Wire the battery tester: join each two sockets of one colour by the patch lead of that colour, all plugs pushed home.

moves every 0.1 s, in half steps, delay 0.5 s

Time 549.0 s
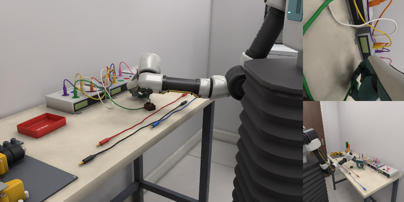C520 R490597537534578552416500555000t516540605i519549607m506545564r490543557l478542552e571568484

Rt501489502i498515500m500499508l501498504
Rt500489501i498514500r500500504
Rr500500502l501499504
Rr500500502l500500502
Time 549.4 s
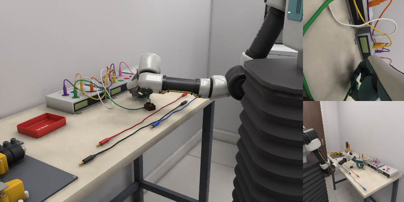C520 R490597537534578552416500555000t516539606i520549608m506545566r490542559l478541553e571567484

Rr500500502
Rl500500501
Rr500499501
hold
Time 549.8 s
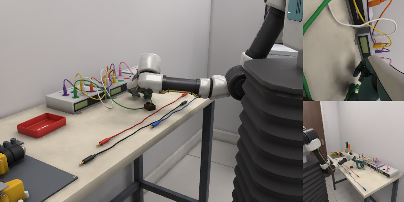C520 R490597537534578552416500555010t517529607i518564607m506543574r490541564l479539557e571567484

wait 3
R506498500
R510498503
R511496505
R511494507
R513496507
R512496509
